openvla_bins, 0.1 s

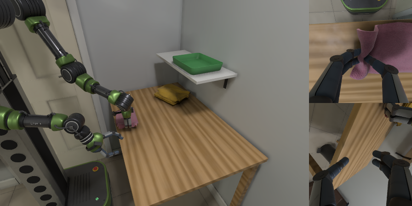R -185 211 819, 77 25 59, 17 -97 18, 56, tips 0 -37 146, 12 36 146, -12 36 147. L -164 143 1020, 2 83 56, -20 -54 82, 3, tips 0 14 144, 12 -5 146, -12 -7 145. Base. Camera 1457, -3 -85 -52

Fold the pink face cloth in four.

128 128 128 128 128 128 114 128 128 128 128 128 128 128 128 128 127 122 128 125 128 127 0 128 128 128 128 128 128 128 128 128 128 128 128
